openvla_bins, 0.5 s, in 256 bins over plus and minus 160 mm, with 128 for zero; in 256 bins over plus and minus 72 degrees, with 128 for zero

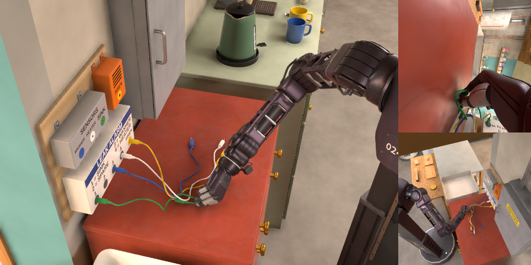R -1 191 1269, -77 48 43, -1 66 -75, 0, tips 12 35 105, 14 47 106, 5 37 63, -8 34 56, -18 33 50. Base. Camera 991, 0 -75 -66

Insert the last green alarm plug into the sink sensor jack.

139 137 117 128 135 134 0 129 139 124 129 117 123 128 128 124 128 128 125 128 128 127 128 128 128
